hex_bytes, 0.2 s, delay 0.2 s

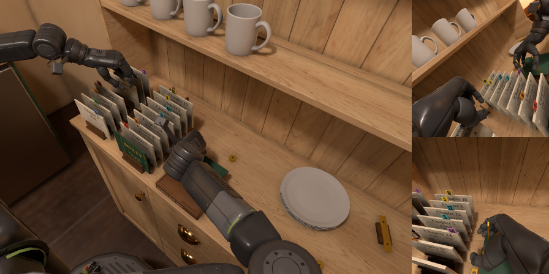R -63 614 495, -48 77 42, 70 4 72, 44, tips 15 17 124, 21 75 125, 4 76 124, -13 86 121, -28 76 109. L -233 513 652, 34 94 6, -92 34 -17, 5, tips 15 -32 125, 16 -61 125, 6 -44 75, -10 -40 66, -21 -39 60. Base. Camera 726, 2 76 65, 100 -3 0

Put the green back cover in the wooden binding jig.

91F8148F68477F5791B4480080080080080080080080080080080080080080080070390B79C7FF7DC78EF138008008008008008008008008008008008008008008007C376678C
